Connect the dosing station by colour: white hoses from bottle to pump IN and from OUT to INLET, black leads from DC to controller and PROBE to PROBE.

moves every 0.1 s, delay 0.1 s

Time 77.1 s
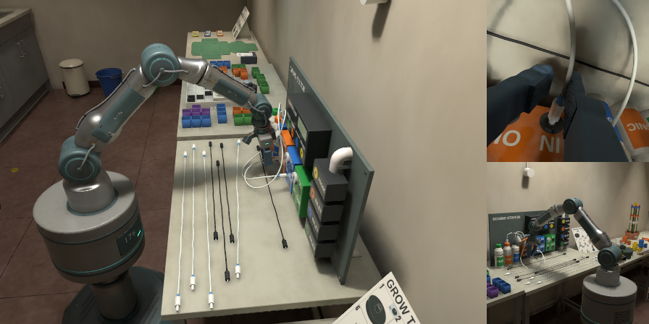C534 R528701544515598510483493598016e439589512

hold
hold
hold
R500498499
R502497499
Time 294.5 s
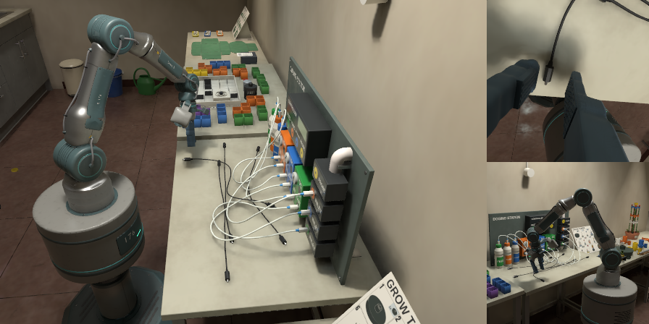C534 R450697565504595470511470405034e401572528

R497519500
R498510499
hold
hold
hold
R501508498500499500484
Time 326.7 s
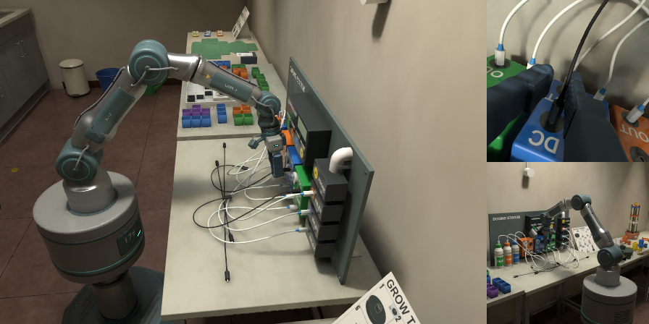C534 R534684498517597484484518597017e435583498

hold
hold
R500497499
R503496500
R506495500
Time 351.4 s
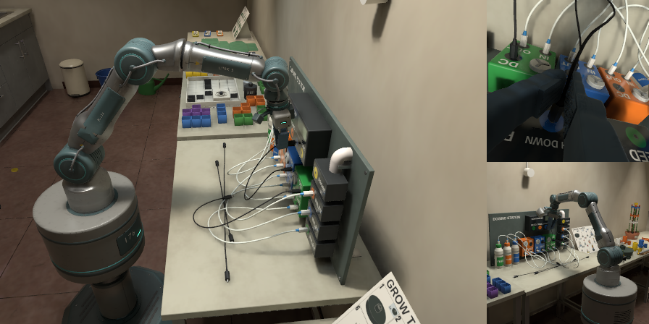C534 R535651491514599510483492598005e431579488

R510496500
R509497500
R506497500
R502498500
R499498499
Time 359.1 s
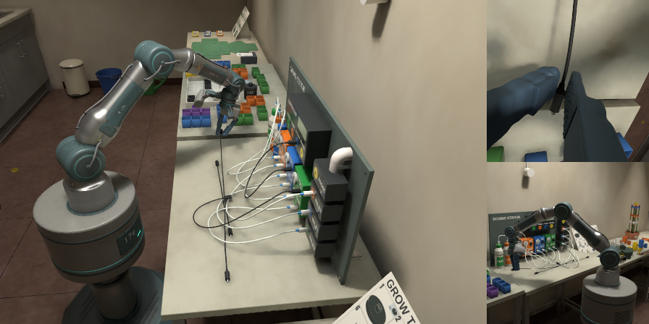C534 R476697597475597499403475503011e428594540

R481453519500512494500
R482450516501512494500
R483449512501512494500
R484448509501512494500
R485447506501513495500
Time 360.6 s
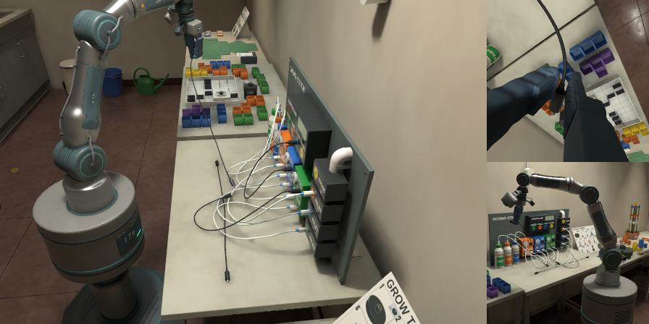C534 R454613610510598517429495570011e394568523

R503460483504513498500
R515476471502512498500
R524498465499510499500
R529519464495509499500
R531531467494508499500
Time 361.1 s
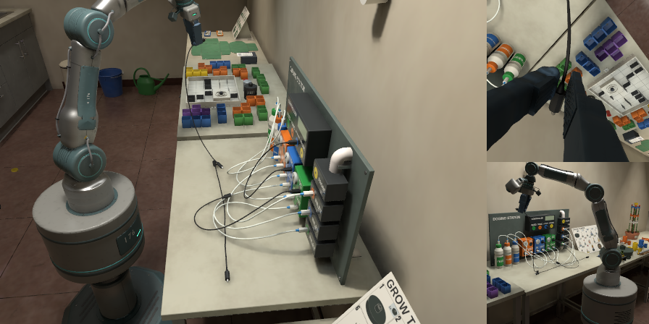C534 R460601597517597518447494584011e391565516

R529534468494508499500
R528534468494508499500
R528533468494508499500
R528533468494508500500
R528533468494507500500
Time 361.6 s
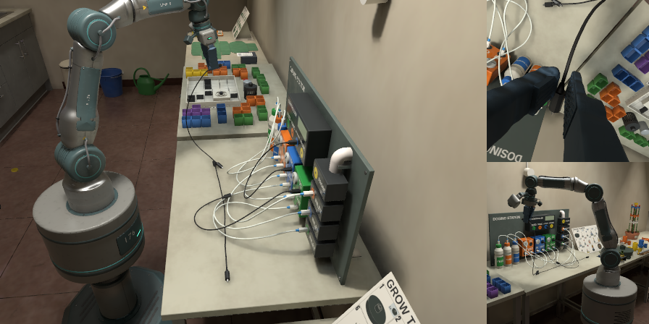C534 R476620579519598504460504592011e394564512

R529533468494507500500
R528533468494507500500
R528533469494507500500
R528533469494506500500
R528533469494506501500
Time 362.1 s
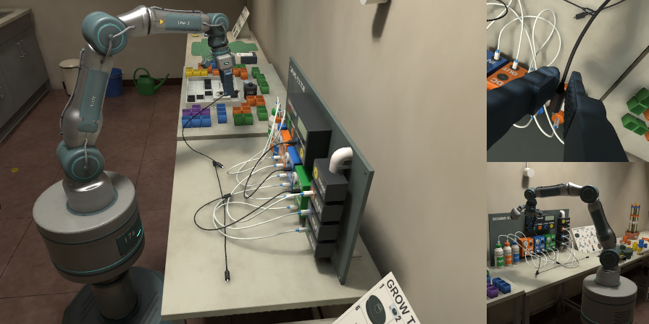C534 R492640562517598491472513595011e402567513

R528532469495506501500
R528532469495506501500
R528532468494505501500
R528533468495505501500
R528533469495505502500
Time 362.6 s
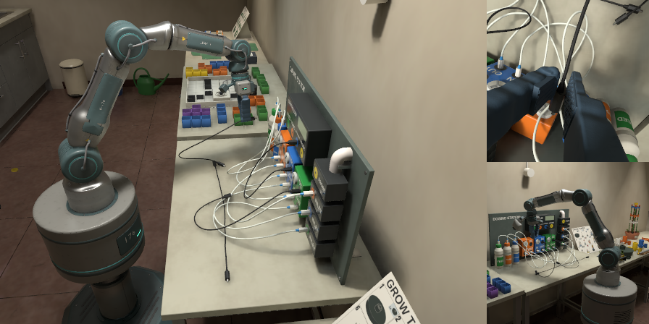C534 R508659544512597480482522596011e416573515

R527532471495505502500
R527532475496504502500
R525528481497503501500
R522524487
R518518494
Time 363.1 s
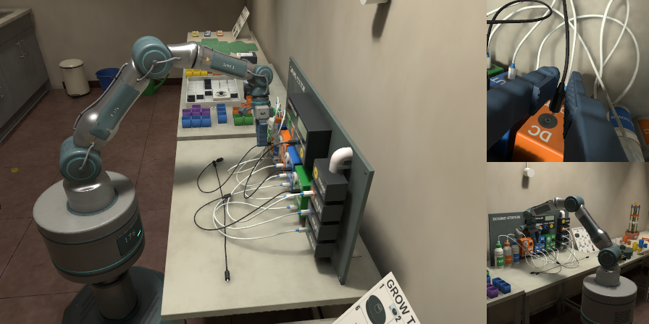C534 R523676531505596472488528595011e433585515

R514513497
R507507499
hold
hold
hold
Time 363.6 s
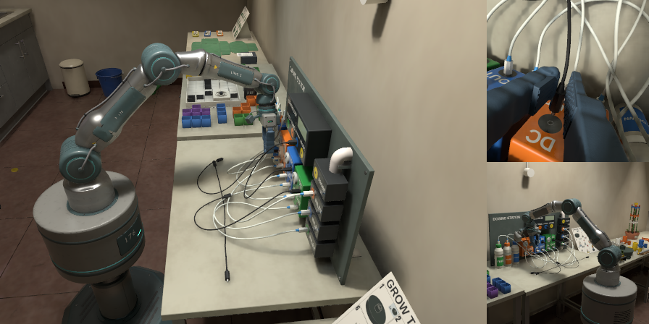C534 R528682529506596472488528595011e439590516

hold
hold
hold
hold
R501498500
R504498500500501500500
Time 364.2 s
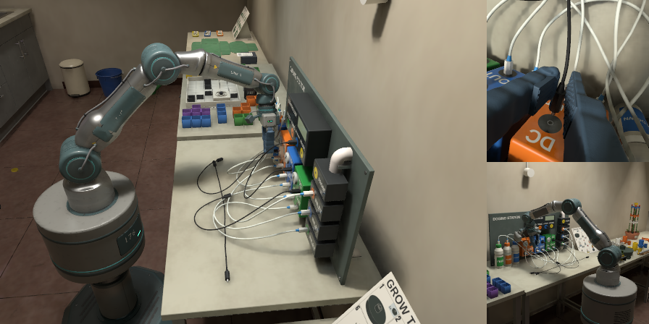C534 R528682530506596472488528595011e438590516

R505499500
R505499501
R503498501
R503498500
R503498500
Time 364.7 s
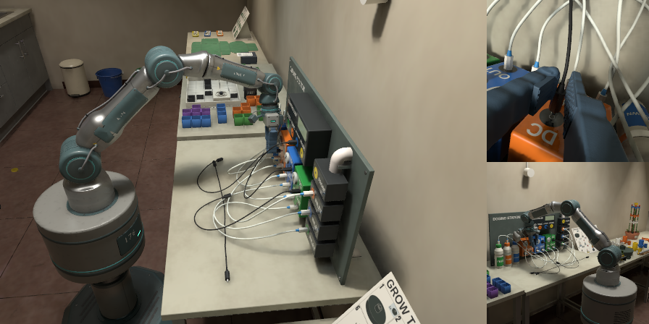C534 R531682530506596472489528595011e441593516

R503499500
R503498500
R503498500
hold
hold
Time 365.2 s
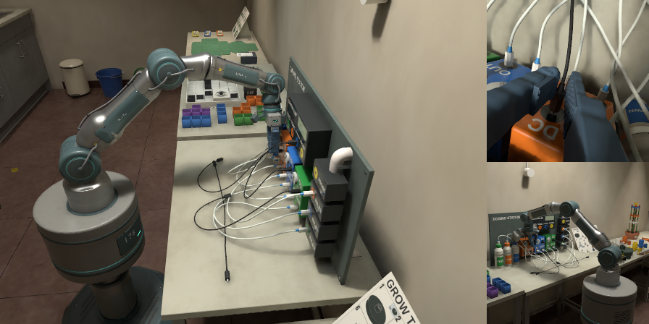C534 R532682530505596472489528595011e442595517

hold
hold
R504498500
R506498500
R508498501
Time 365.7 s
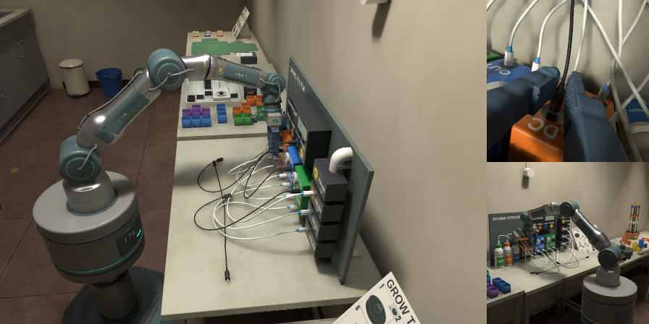C534 R533682530505596472489528595011e443595517

R509498501
hold
hold
R502498500
R499498499
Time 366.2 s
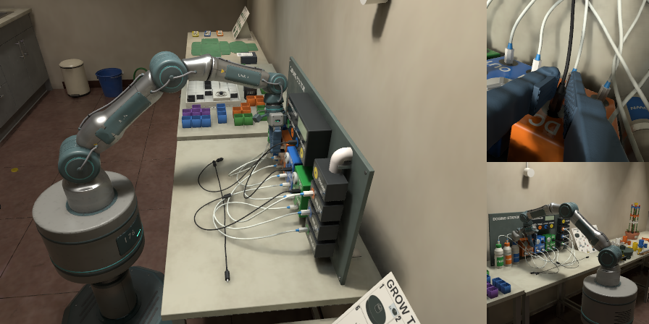C534 R534682530504596472489528595011e444597517

R498499499
hold
R498498499
hold
hold
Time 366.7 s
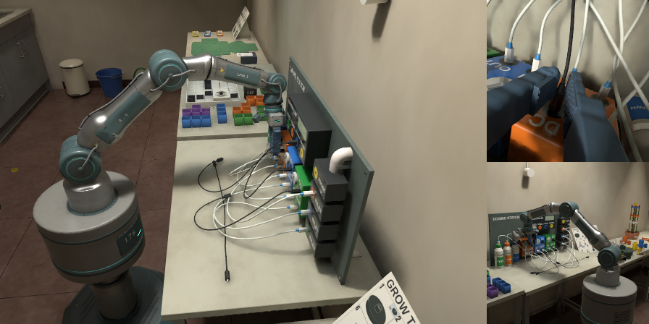C534 R534682530506596472489528595011e443595517

hold
R498498499500501499510
R498498499500501499507
R498498499500500500500
hold
hold
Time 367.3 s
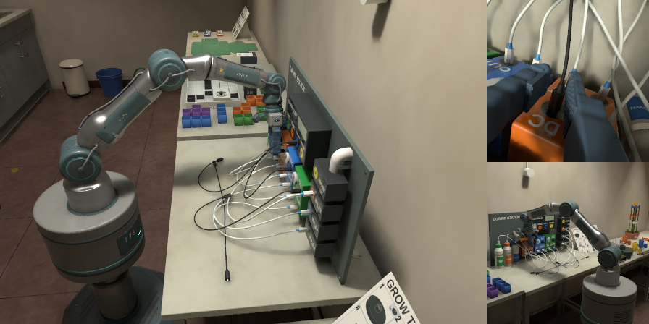C534 R534682530506596472489528595018e443595517

hold
R499498500
R498496501
R497491503
R495484505
R491481505501499501516
R485483505502496502500
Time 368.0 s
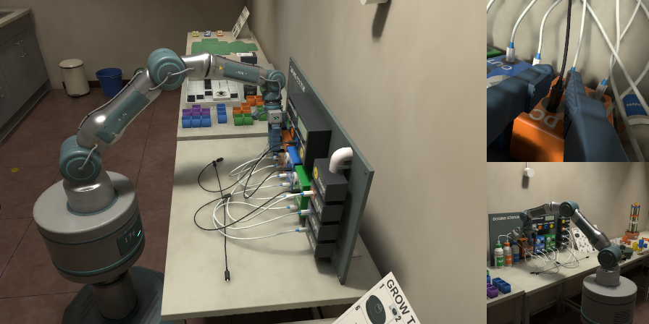C534 R533678532506596472489529595018e442594517

R477488505504493505500
R470495506506490507500
R466500506507488508500
R463501507508487508500
R462502508509487508500
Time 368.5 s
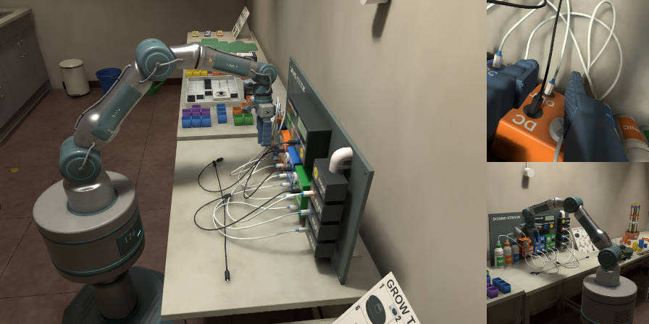C534 R518674536500598482470517594034e432584514

R462503509509487508500
R462505510509487508500
R462507512509487507500
R462510514510487507500
R462512517511487506500
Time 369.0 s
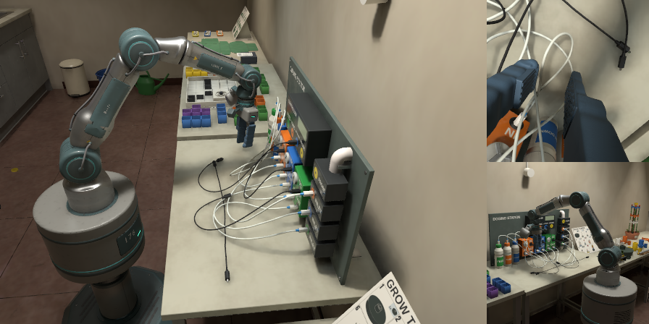C534 R500677542490599496448498585034e424577512

R464516519511487506500
R465520522511488505500
R470523522511489504500
R476525520510490504500
R482527517508492503500
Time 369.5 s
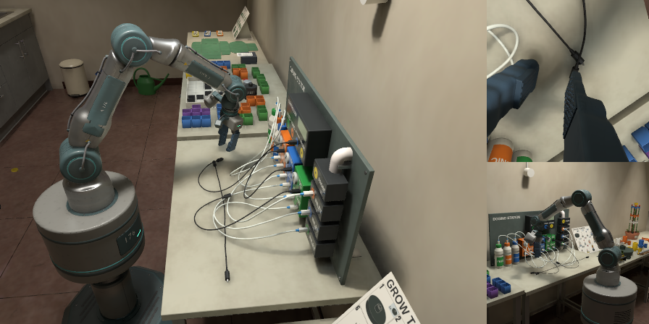C534 R481689555479597514429475566034e421576513

R487528512505496501500
R491524507502499500500
R494520503
R497513501
R498505500
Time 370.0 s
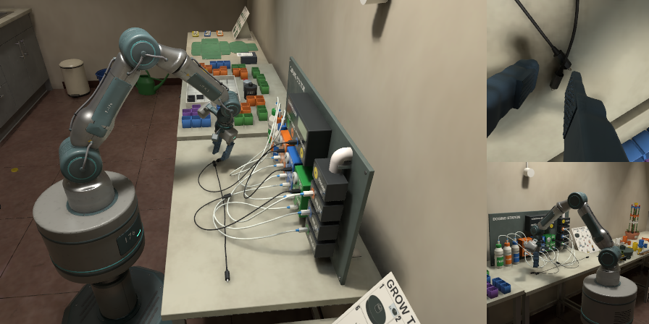C534 R476702560477595519426470560034e425579516

hold
hold
R496506493499503498466
R492513487498507497500
R491515486498507497500
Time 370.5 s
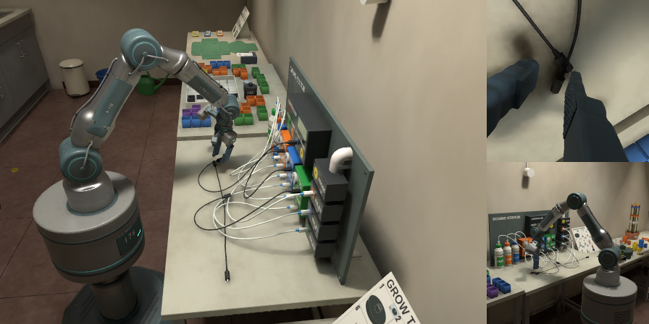C534 R475705559478596519427471562034e425579516

R492514489498506497500
R494513494
R497511498499501499500
R500511495
R505511491
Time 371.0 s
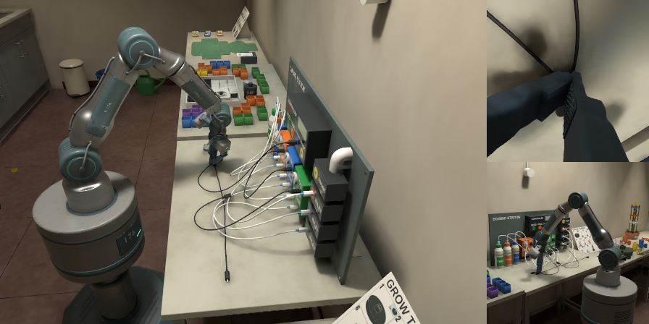C534 R472711555484597519432476569000e424578516

R508511488
R508511488
R508511489
R508510489
R509507489
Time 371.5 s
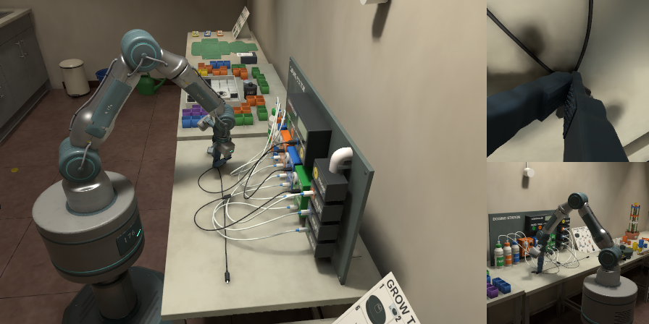C534 R477712551483597519432475569000e427580514

R507503491
R505500493
R502496497499500500518
R499488504
R497481512
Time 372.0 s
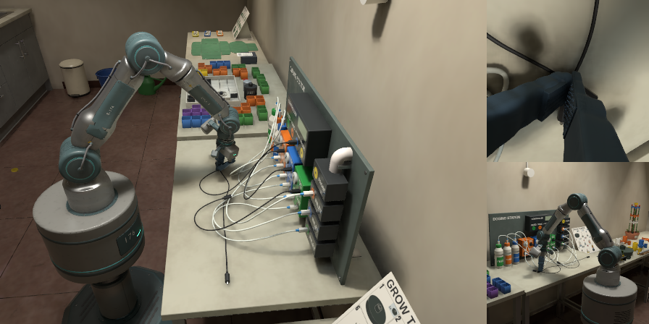C534 R480712547483597518432475569000e429581512

R495485522
R494495530
R495501533
R495502531
R496506520
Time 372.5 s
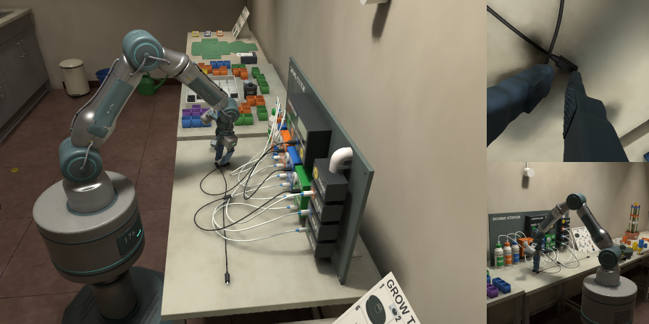C534 R479708560483597516432476569018e426581518

R496510509
R497511503
R496510501
R494506497
R492501493
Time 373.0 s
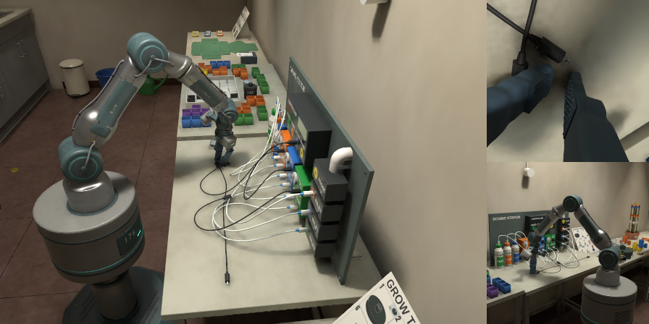C534 R477714566483597517432476569018e428584522

R491498490
R491498491
R494499494
hold
hold
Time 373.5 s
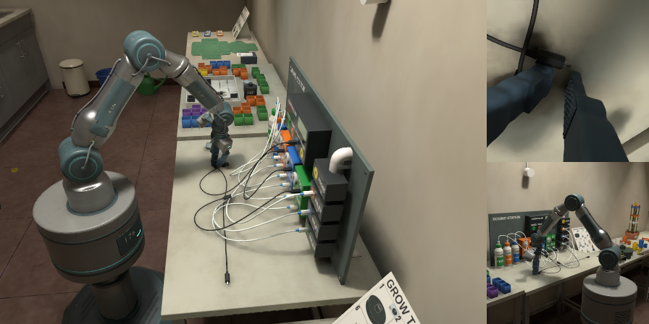C534 R474714563483597517432476569018e426582520

hold
hold
R499498500
R500496500
R500491498
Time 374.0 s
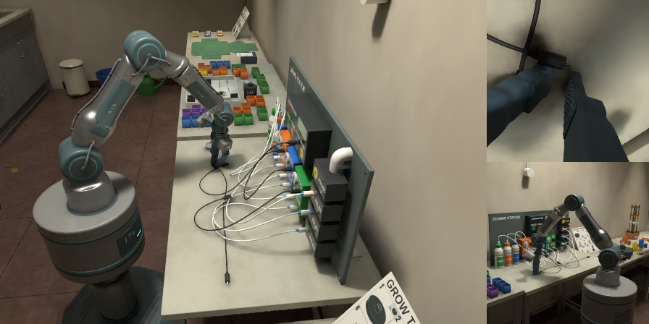C534 R474714563483597517432476569018e427582520

R501486497500500500516
R501482497
R502480497
R501481497
R500485498
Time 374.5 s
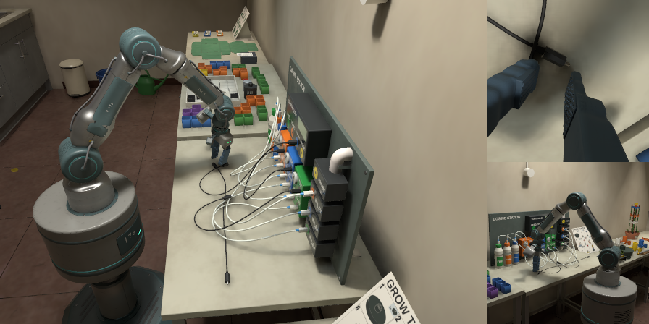C534 R475707562483597517432476569034e424579518

R500491499
hold
hold
hold
R494495504
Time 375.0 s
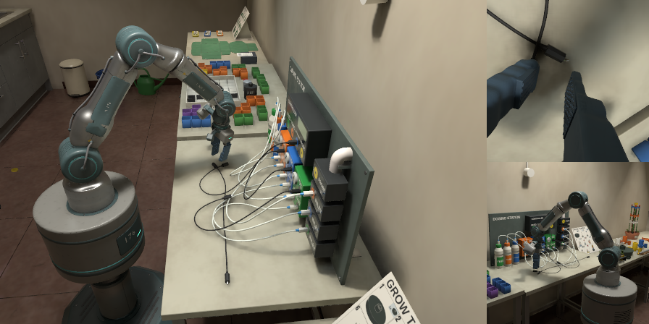C534 R475703561483597517432476569034e422578517

R489490509
R485486513
R484484514
R485486512
R488489509
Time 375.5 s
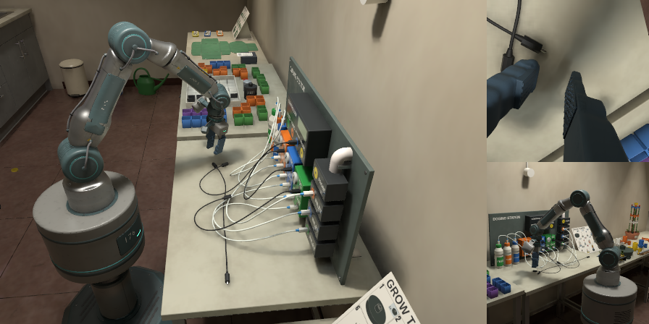C534 R469698567483597517432476569034e417575518

R493494504501500500500
hold
hold
hold
R501500496500493499500
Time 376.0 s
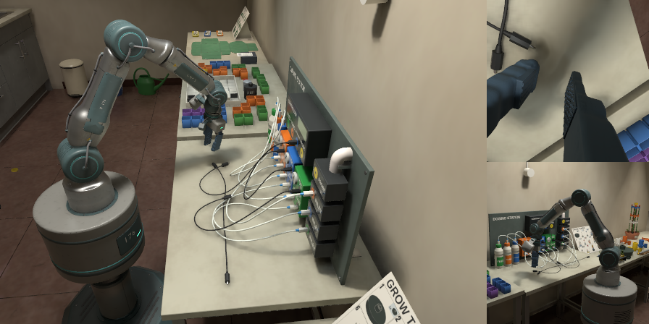C534 R467696569483597517432476569034e414574518

R502501493499486499500
R503502491499484499500
R504503491499483499500
R504502490499482499500
R504502490499482499500
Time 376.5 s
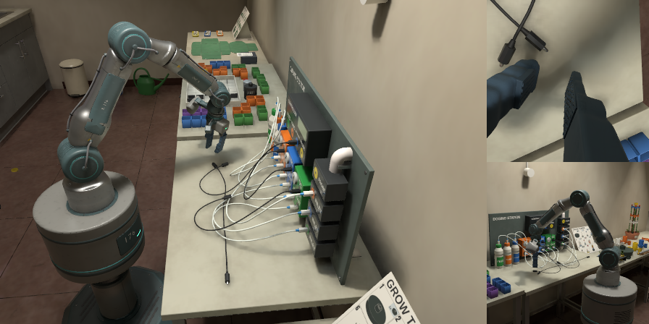C534 R469698565480598510414478546034e417576519

R503503491500483500500
R503503491500483500500
R503502491499483500500
R503502490499483500500
R503503490499483501500
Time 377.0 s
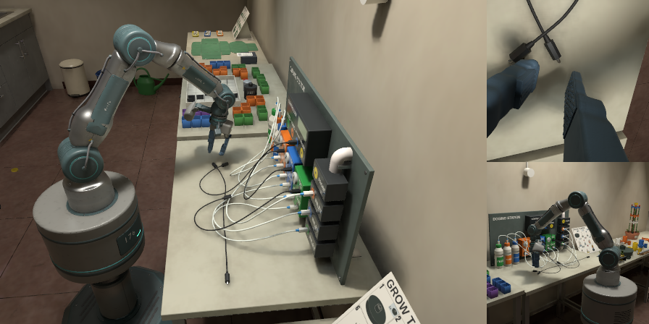C534 R471699560478597504404478518034e420577520

R504502490499483501500
R504502491499483501500
R504502490500483501500
R503503490500483502500
R503503490499483502500
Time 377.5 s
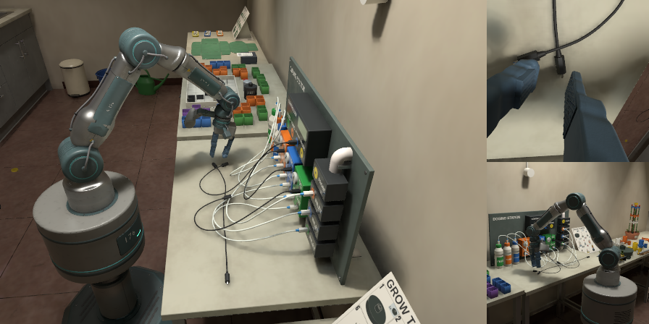C534 R474701555476597496404475486034e423580521

R504502491499483502500
R504502491500483502500
R503502491500484502500
R502502492499486502500
R501500495499492502500
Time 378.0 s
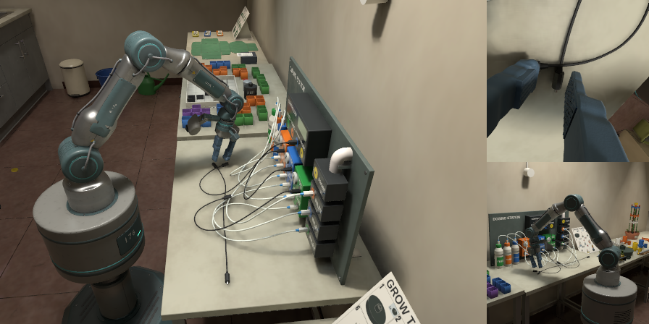C534 R476703550474596487414471457034e427583522

hold
hold
R499499499500500499500
hold
hold
